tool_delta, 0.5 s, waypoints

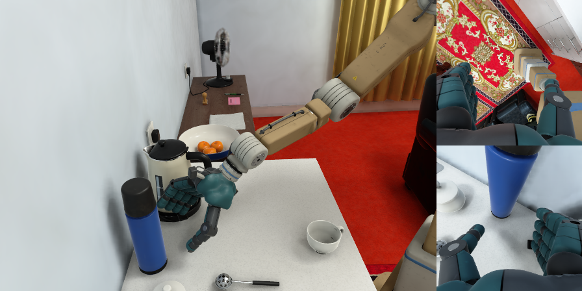R -127 612 658, -69 70 -20, -44 -18 88, 114, tips 0 -71 181, 43 69 184, 14 69 184, -14 69 184, -43 69 184. L 801 198 339, 0 100 0, -70 0 72, 156, tips 0 97 180, 43 -93 183, 14 -93 183, -14 -93 183, -43 -93 183. Camera 701, -3 50 87, 100 6 0

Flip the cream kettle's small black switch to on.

R483498518500500500501t500499500i500500500m500500500r500500500l500500500 L499498500
